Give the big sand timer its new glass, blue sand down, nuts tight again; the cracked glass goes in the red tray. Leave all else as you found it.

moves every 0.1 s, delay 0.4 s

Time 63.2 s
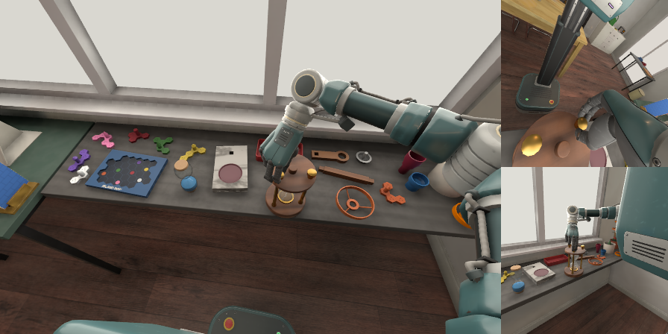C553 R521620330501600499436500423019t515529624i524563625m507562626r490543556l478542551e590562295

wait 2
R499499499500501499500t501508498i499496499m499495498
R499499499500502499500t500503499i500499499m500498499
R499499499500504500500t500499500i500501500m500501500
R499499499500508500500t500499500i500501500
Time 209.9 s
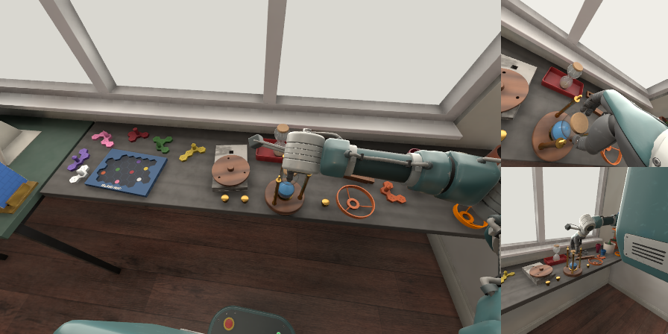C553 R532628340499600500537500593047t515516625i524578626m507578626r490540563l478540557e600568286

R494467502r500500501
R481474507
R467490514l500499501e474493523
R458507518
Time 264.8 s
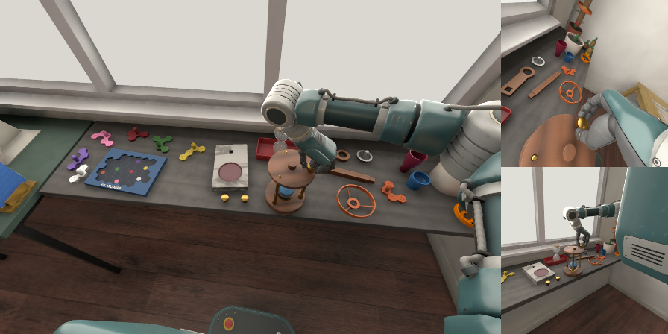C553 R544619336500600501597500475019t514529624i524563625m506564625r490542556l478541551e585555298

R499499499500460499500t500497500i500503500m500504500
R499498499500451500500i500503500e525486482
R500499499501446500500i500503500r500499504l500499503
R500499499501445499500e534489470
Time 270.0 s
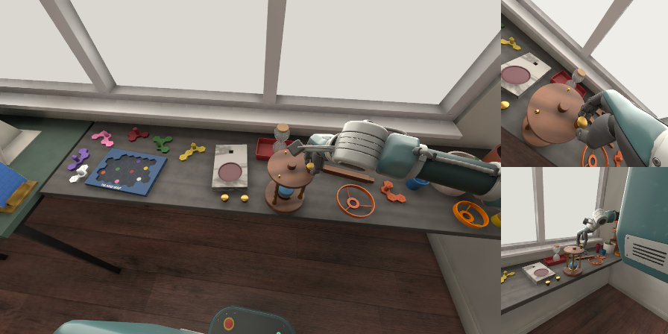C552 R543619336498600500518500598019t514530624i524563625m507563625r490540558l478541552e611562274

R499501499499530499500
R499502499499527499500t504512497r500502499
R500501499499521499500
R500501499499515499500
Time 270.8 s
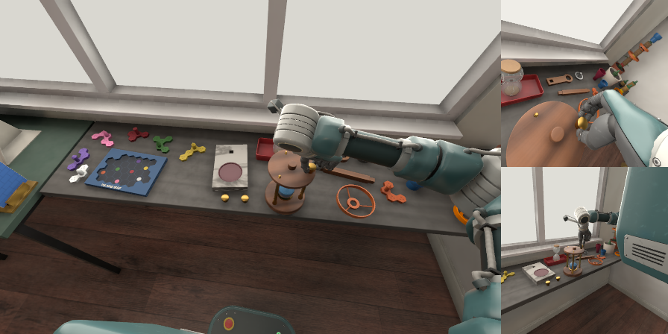C553 R544619336499600501592500539019t512529624i524563625m506563625r490543556l478542551e594569291

R499501499499502499500
R499501499499508499500
R499501499499514500500
R499501499499517500500
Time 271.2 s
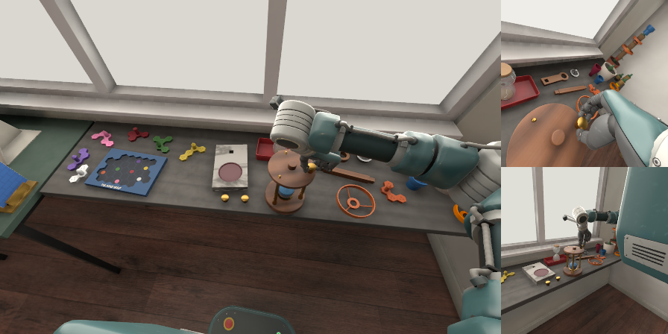C553 R544619337499600502594500535019t513529624i524563625m506563625r490543556l478542551e594568291

R499500499499516500500
R499500499499510499500
hold
R500500499499501500500
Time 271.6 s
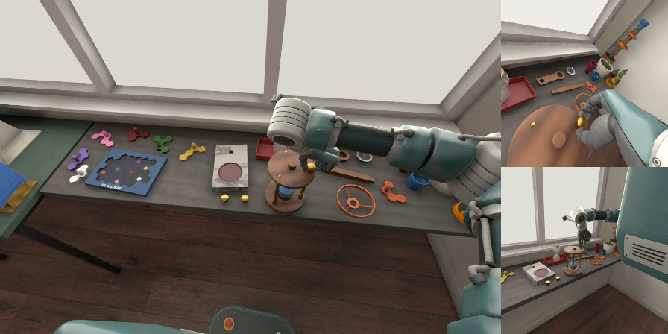C553 R544619336499600502598500521019t513529624i524563625m506563625r490543556l478542551e591563294

hold
R499500499499502500500t506512497i499495499
R499501499499507500500
R499501499499513500500
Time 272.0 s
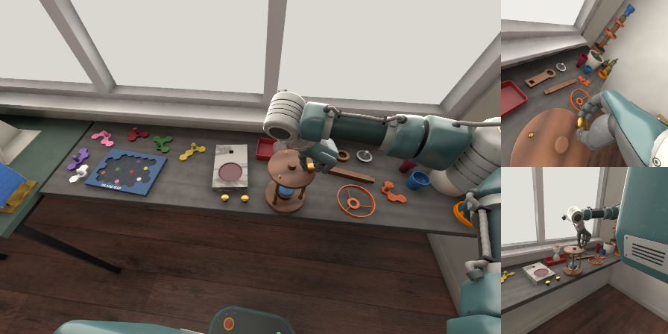C553 R544619336500600502600500510019t513530624i524563625m506563625r490543556l478542551e590561295

R499500499498516499500
R499500499498516500500
R499501499499516500500
R499500499499514500500
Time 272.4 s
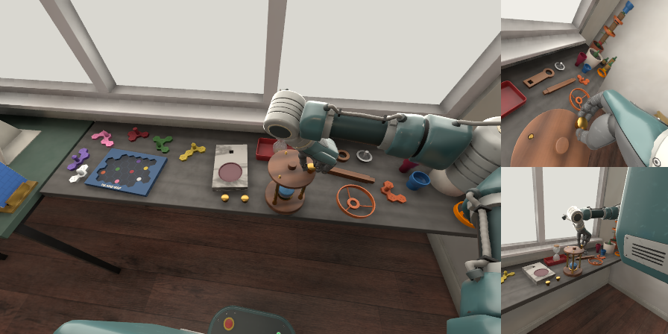C553 R544619336499600502600501505019t513529624i524563625m506563625r490543556l478542551e589560296

R499500499499509500500
hold
hold
Rt505509498i499496499m500497499
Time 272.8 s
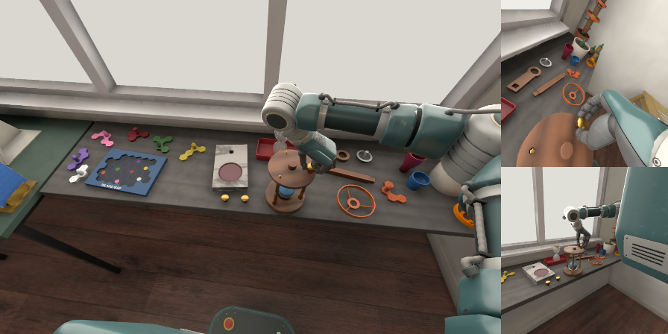C553 R544619336500600502598500479019t513530624i524563625m506563625r490543556l478542551e585556298

Rt501503500i500499500m500499500
Rt500499500i500501500m500501500
Rt500499500i500502500m500501500
Rt501498500i500502500m500502500
Rt501498500i500503500m500503500
Rt501494500i500506500m500506500r500499502l500499501
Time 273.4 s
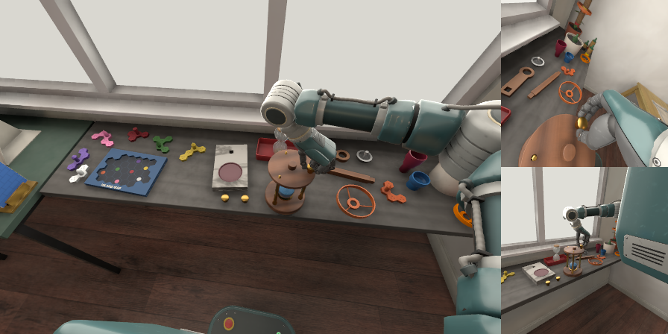C553 R544619336500600501597501474020t512528624i524563625m506564625r490543556l478542551e585556298

Rt502496500r500498504l500499502
Ri500504500r500497505l501498505
Rr500499506l501499503
R499497499r500499504l501498505
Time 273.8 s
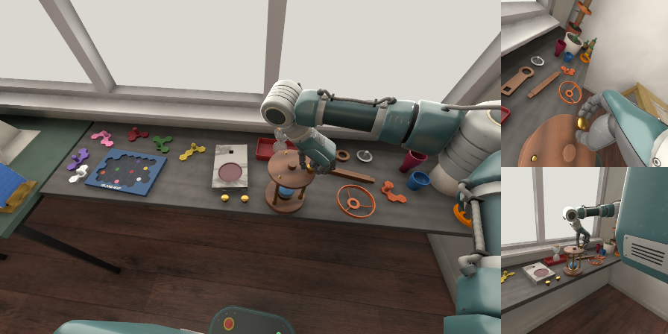C553 R544620336500600501597500474028t513525624i524567625m506568625r490543556l478542551e585556298

R499489499r500500504
R497481499l500499504e495464501
R491480498500499500500t501500500r500500502l500500502e490458502
R482484498500497500500e485469504
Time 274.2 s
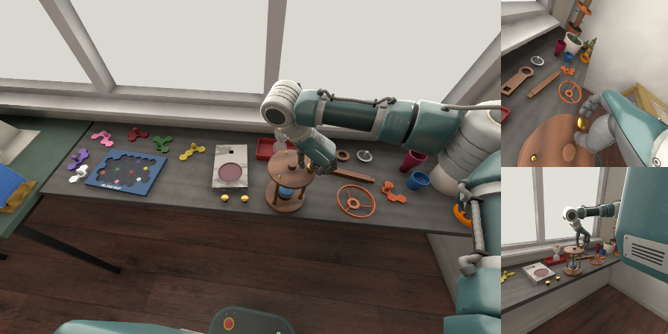C553 R544619336500600501597500474033t514523624i524571625m506571625r490540563l479540556e585556298

R468492498500493500500e472474509
R455497499500489499500e458470512
R447502498500485499500e454478512
R446506498500482500500e456493512
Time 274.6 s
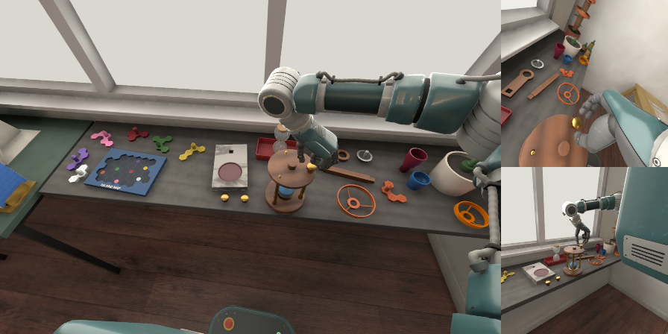C553 R540612336500600501597500476034t515523624i524571625m506571625r490540566l479539559e581542299

R448513498500480500500
R452522498500478500500
R460533498500477500500e472528510
R469542499500478500500e484544509
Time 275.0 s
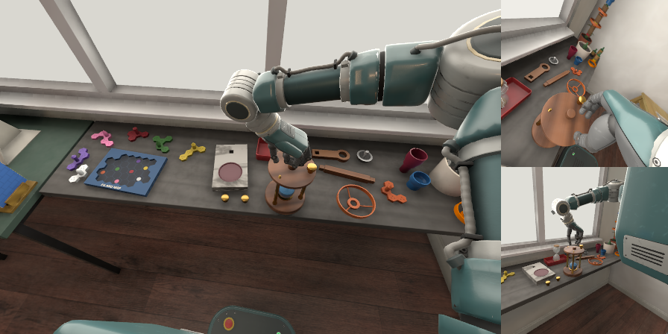C553 R520612336500600501600500497034t515523624i524571625m506571625r490540566l479539559e562533305

R478549500500479500500e495555506
R485551500500481500500
R491551499501484500500
R495547499501487500500e506555495
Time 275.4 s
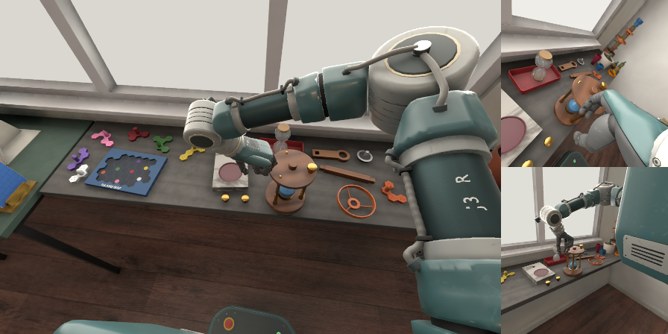C553 R502626335501600500595500530034t515523624i524571625m506571625r490540566l479539559e550545309

R497538499500492500500e509552493
R501527499500496500500e507533493
R500512500
R500503499
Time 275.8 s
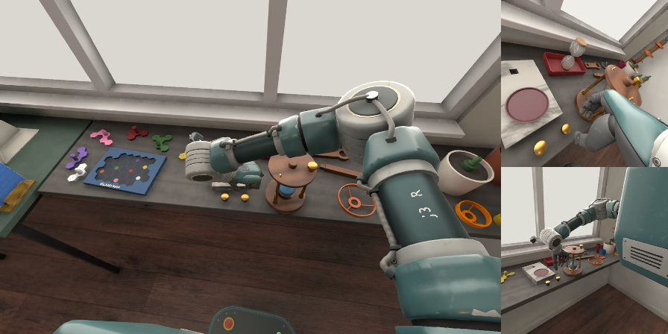C553 R497647335501600500585500553034t515523624i524571625m506571625r490540566l479539559e549565309

hold
hold
hold
hold
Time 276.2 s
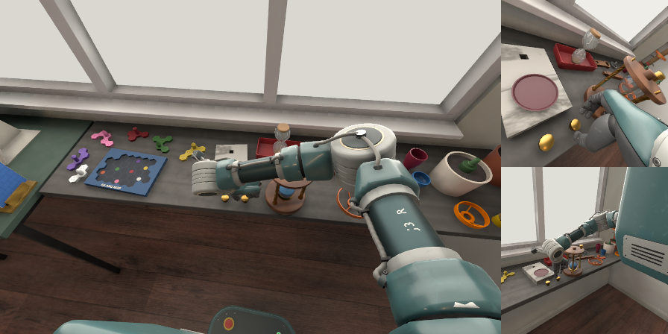C553 R497655335501600500583500557034t515523624i524571625m506571625r490540566l479539559e550574308

R501500499
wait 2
R500501500
R500508500
R501516500
R500517500
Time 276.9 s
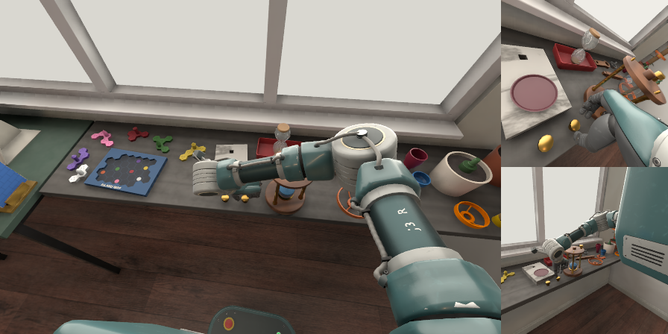C553 R497655335500600500583500556034t515523624i524571625m506571625r490540566l479539559e551574307

R500514500
R500508499e501510497
hold
hold
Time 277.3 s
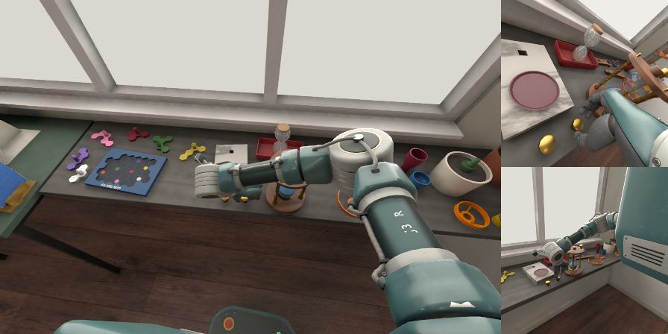C553 R498660336500600500583500556034t515523624i524571625m506571625r490540566l479539559e550577307

hold
R499500499t500503500i500497500m500497500
Rt500505500i500495500m500495500
Ri500495500
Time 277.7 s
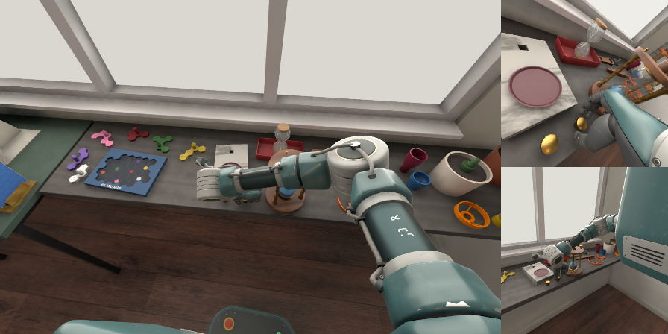C553 R498662335500600500583500556034t515523624i524571625m506571625r490540566l479539559e550580306

Rt500504500i500495500m500495500
Rt500504500i500495500m500495500
Rt500499500i500495500m500495500
Ri500499500m501495500
Rt500504499i499499499m500499499
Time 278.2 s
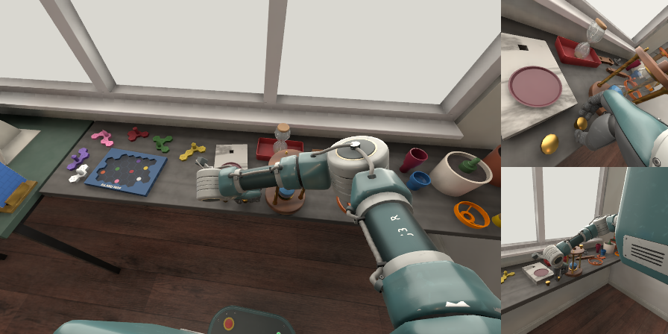C553 R498662335500600500583500556024t515527624i524566625m506565625r490540566l479539559e550580306

Rt501511498i499497499m500499499r500500498l500500499
Rt501512498i499496499r500500497l501500497
R499498500t501509498m500498499
R499491499m500496498r500500497l501501497
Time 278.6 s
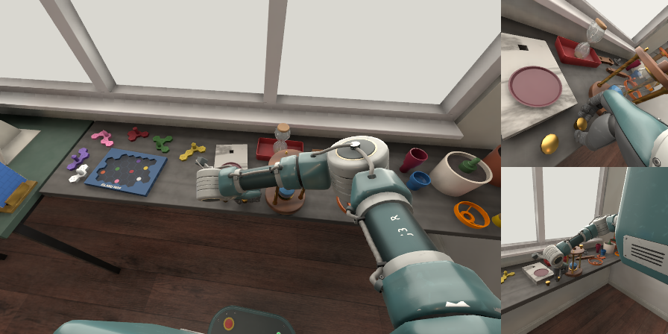C553 R498662335500600500583500556021t515526625i524563625m506561626r490540566l479539559e550580306

R499481499i499494498r500500497
R500468499r500500497l500500498
R500456499t501509498r500500497l500500498e509475505
R500449499t501511498l500500498e509470505
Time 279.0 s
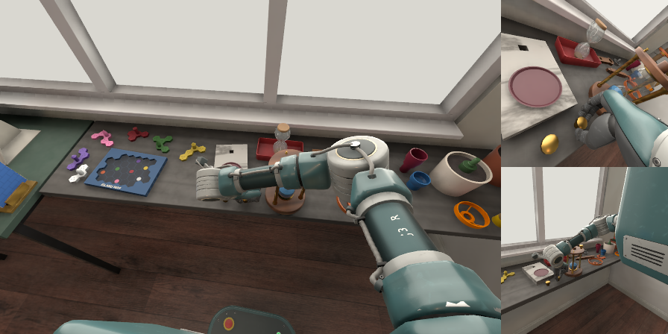C553 R498661335501600500583500556019t515529624i524564626m506563625r490540562l479539556e550579306

R500447499500499500500t501512497i499494499m500496499r500501497l500501498e509470504
R501447499500495500500l500501498e513470502
R502449500500489500500i499493498e516469500
R502457500500476500500m500495498r499501499l500501499e523467498
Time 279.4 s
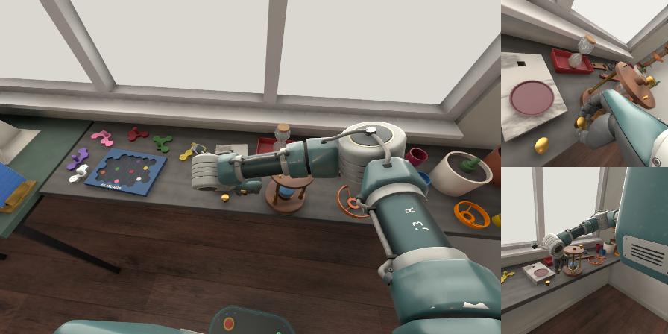C553 R498643336500600500583500556019t515528624i524563625m506562625r491540559l479540554e554570308

R502466500500464500500e529467493
R502472500500459499500e536471489
R502476501500458499500r500502499e540476485
R503479501500458500500e540484482
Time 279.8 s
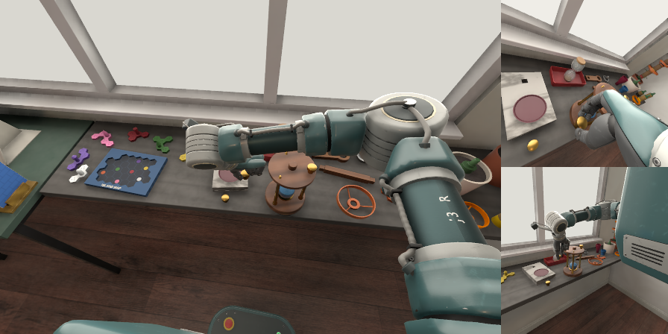C553 R499622336500600500570500571019t515529624i524563626m506562625r490541557l479541552e561556308

R503480501500459500500e543487479
R503481502500459500500e539490478
R503482502500458500500e536493477
R505483503500458500500e533495477
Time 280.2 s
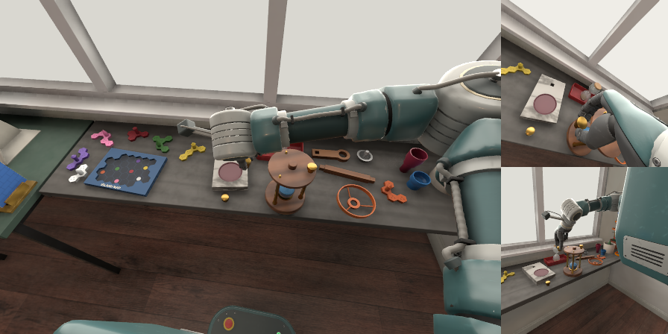C553 R500612337500600500523500597019t515529624i524563625m507562625r490543556l478542551e572546304

R507486504500459500500e526495480
R509491506500462501500e517495485
R510496507500465501500
R510501507500466500500
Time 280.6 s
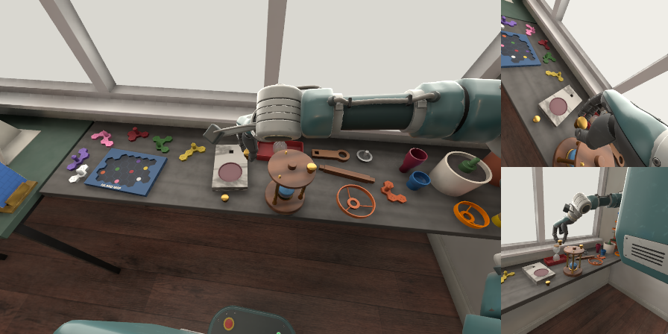C553 R502603338501600500454500589019t515529624i524563625m507562625r490543556l478542551e592541292

R510504506500467500500e503519501
R510505506501466500500e499521504
R511506506501462500500e493525509
R512507506500459499500e485524514
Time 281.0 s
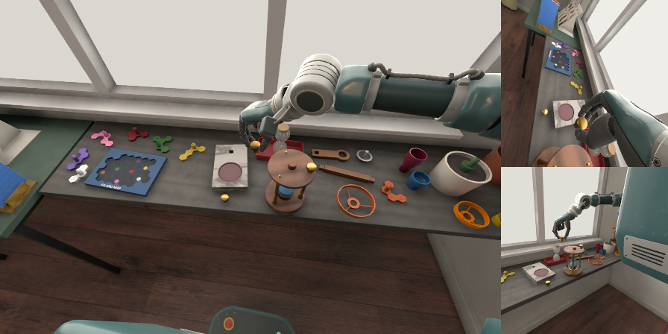C553 R506602341500600500415500552019t515529624i524563625m507562625r490543556l478542551e597542288

R513507507500458499500e479522518
R513507507501458500500e474515520
R514508508501458500500e470508520
R516509508501458499500e466507520
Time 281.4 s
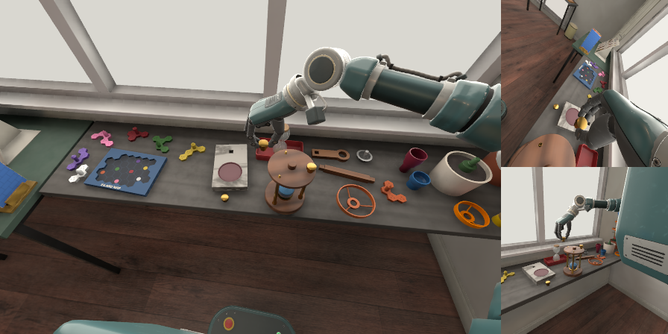C553 R512604344500600499400500499019t515529624i524563625m507562625r490543556l478542551e594551291

R518509510501458499500e463506519
R520510511501459499500t503511497m499495498e461502519
R519510510501466498500e467501514
R517507508501476498500e476499510
